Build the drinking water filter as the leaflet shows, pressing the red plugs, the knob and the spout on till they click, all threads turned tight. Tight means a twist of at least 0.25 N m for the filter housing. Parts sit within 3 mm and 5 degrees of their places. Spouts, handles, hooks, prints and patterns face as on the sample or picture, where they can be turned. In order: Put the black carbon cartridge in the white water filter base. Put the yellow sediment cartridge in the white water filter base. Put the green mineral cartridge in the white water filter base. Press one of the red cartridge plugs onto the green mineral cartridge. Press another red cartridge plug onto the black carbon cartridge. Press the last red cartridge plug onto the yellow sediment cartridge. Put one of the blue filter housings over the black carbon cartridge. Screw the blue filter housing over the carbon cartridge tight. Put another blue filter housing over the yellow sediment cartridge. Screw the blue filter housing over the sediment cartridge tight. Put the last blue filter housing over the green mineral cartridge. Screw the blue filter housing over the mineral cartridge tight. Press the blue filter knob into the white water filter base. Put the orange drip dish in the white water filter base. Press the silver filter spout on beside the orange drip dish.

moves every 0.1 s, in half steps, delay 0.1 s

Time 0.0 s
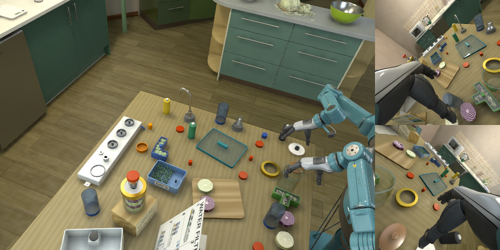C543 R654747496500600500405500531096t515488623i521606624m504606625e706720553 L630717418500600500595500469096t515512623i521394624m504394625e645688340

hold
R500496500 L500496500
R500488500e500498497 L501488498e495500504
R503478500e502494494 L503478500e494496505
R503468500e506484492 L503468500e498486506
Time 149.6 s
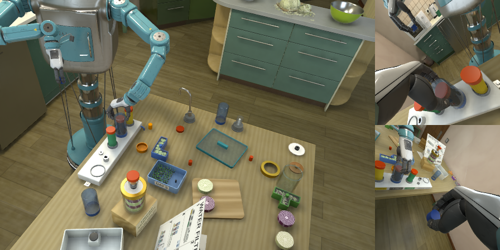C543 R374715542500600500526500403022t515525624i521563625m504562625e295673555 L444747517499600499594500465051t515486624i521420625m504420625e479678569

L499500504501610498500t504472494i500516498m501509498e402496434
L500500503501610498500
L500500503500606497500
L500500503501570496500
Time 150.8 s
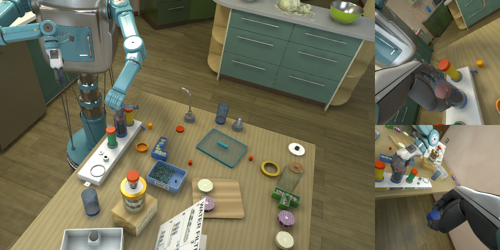C543 R374715542500600500526500403022t515525624i521563625m504563625e295673555 L443747518499600500522500402055t517491624i521420625m504421625e459678557

Lt501500500i500497500m500497500
L503500500501494498500t500503500i500494500m500494500
L502500501501458498500t499503500
L500500500498416499500t499502500m500496500e557498524
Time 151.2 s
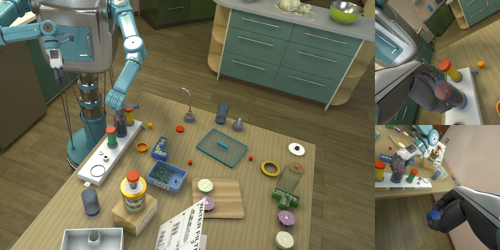C543 R374715542500600500526500403022t515525624i521563625m504563625e295673555 L443747518500600500527500404062t517493624i521416625m504416625e459678557

L502500501498394499500t499500500
L502498501500388500500t499499500
L500498500502386501500e597492565
L498498499499388502500
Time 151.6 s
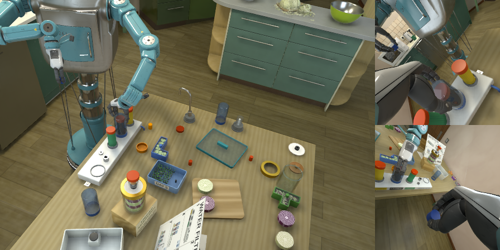C543 R374715542500600500526500403022t515525624i521563625m504563625e295673555 L444747518501600501591499458064t516493624i521414625m504414625e479677569

L497498500499388502500
L499498502499390502500e572476576
L498498499499402502500
L498500499499418502500e533466539
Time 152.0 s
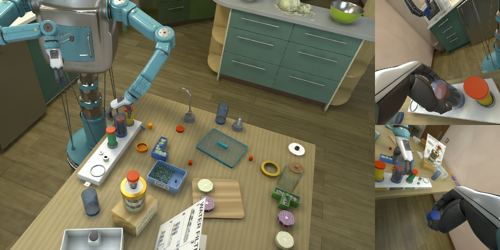C543 R374715543500600500526500403022t515525624i521563625m504563625e295673555 L444747518501600501594499534064t515493624i521414625m504414625e494673583

L498500499500428500500
L498498499500436500500
L497498500499444502500
L499500502499448502500
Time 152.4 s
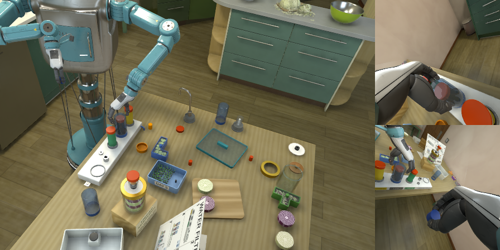C543 R374715542500600500526500403022t515525624i521563625m504563625e295673555 L443747518501600500568499573064t515493624i521414625m504414625e497667587

L499500502500448500500e504494505
L498500499500442500500
L500502497500432500500
L502500497500422500500
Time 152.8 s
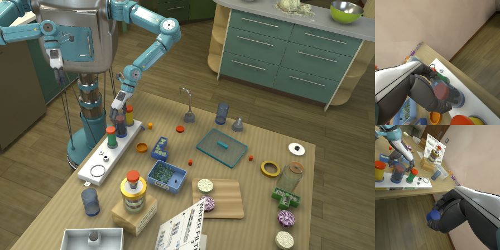C543 R374715542500600500526500403022t515525624i521563625m504563625e295673555 L443747518500600501532499595064t515493624i521414625m504414625e497668588

L501498496498410499500
Rt502515496m500496499 L501498496498398499500e464520452
L500500497498390499500
L500500497498388499500
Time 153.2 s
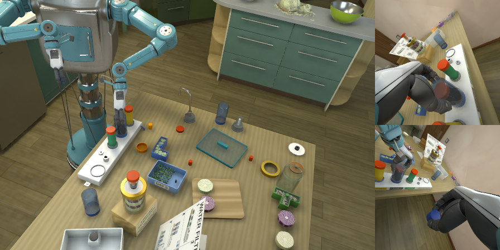C543 R374715542500600500526500403022t515525624i521563625m504563625e295673555 L443747517500600500461500592064t515493624i521414625m504414625e491673579

L501500498500388500500e432524434
L503500500500388500500
L500500500501416498500
L498502503501460498500
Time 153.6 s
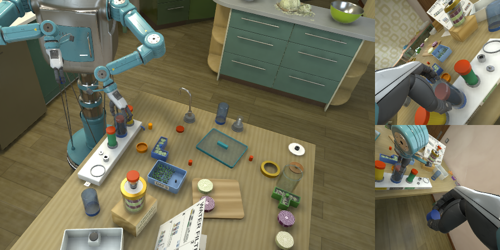C543 R374715542500600500526500403022t515525624i521563625m504563625e295673555 L443747517500600500409500542064t515493624i521414625m504414625e478679568

hold
hold
hold
hold
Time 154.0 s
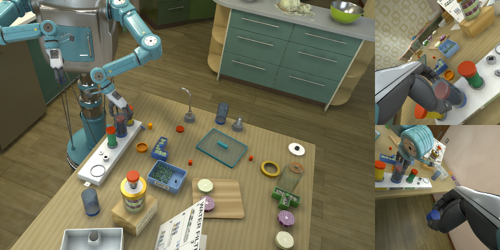C543 R374715543500600500526500403022t515525624i521563625m504563625e295673555 L443747517500600500407500537064t515493624i521414625m504414625e477679567

L500500500502504501500t500497500i500503500m500503500
L500500500502508501500t500491500i500509500m500509500
L500500500500510500500t500498500i500501500m500501500
L500500500500516500500t500491500i500505500m500501500
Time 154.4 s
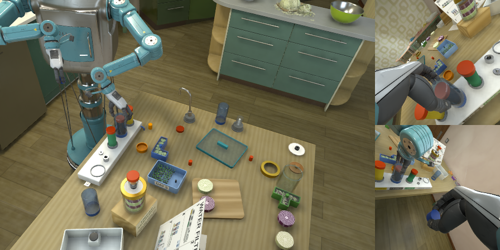C543 R374715542500600500526500403022t515525624i521563625m504563625e295673555 L443747517500600500409500542055t516488625i521417626m504419625e478679568

L498500499500550500500t501483498i499511499m500503499
L498500499500586500500t501475496i499517498m501507499e554476542
L499500502500604500500t502478496
L499500502500608500500t502474495i500520497m500510499
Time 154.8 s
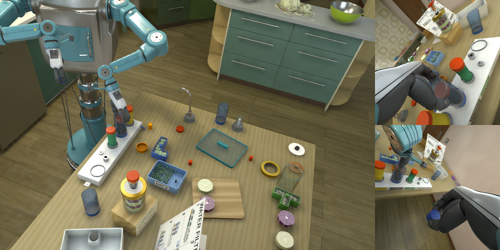C543 R374715543500600500526500403022t515525624i521563625m504563625e295673555 L443747517500600501443500582051t515485624i521418625m504419625e487675575

L497500500500608500500e558470563
L497500500500606503500
L498502503500596503500t503474494
L498502503502586501500e515470519
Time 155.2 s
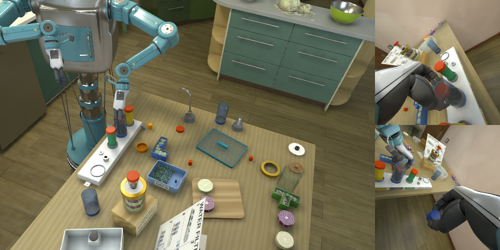C543 R374715542500600500526500403022t515525624i521563625m504563625e295673555 L443747517501600501507499600051t514485625i521419625m503420625e495671585

L495502504502576501500
L496502502502564501500
L498500503502554501500
L498500503500550500500
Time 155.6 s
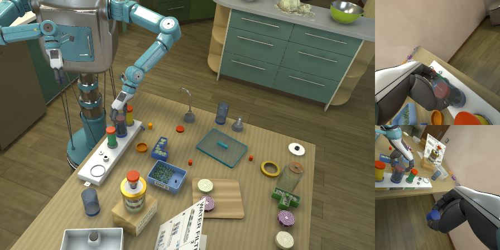C543 R374715542500600500526500403022t515525624i521563625m504563625e295673555 L444747517500600500559500581051t514485624i521419625m503419625e497664586

L496502502500550500500e496516495
L496500502503558500500e495542496
L498500503503568500500e489554491
L498502503502574501500
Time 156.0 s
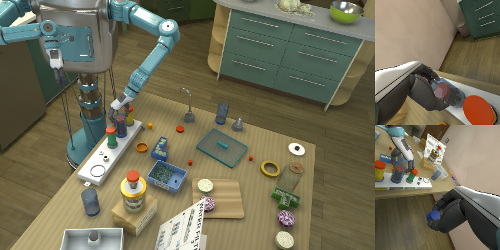C543 R374715542500600500526500403022t515525624i521563625m504563625e295673555 L444747517501600500583499555051t514486624i521419625m503420625e496668586

L496500505500586500500t505473495
L496500505500600500500
L496502505503608500500
Rt503515496m500495498 L498502506503610500500e416514422
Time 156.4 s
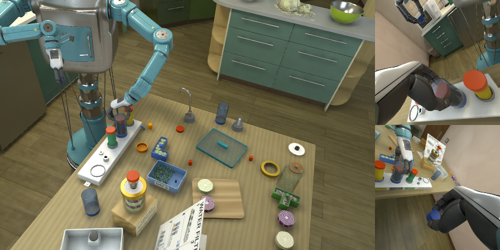C543 R374715542500600500526500403022t515525624i521563625m504563625e295673555 L444747517500600499600500493051t515486624i521419625m503421625e489676578

L499502504501610498500
L499502504501610498500e402500434
L501502506501610498500
L501500506502608497500t500472494m501506498
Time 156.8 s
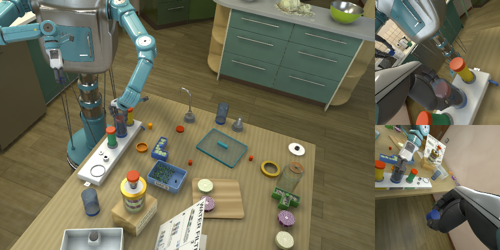C543 R374715542500600500526500403022t516525624i521563625m504562625e295673555 L443747517499600499565500424051t519487625i521420625m503422625e471678563

L502500504502576497500
Lt491472494m502503499
Lt485473494
L506500505501506496500t483473494m502504499
